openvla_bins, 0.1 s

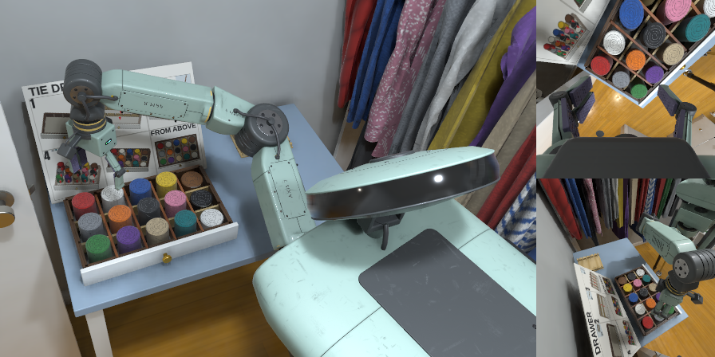R -374 -9 1135, -12 69 72, 88 41 -25, 100. Base. Camera 1056, 12 -69 -72

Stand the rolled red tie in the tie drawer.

done
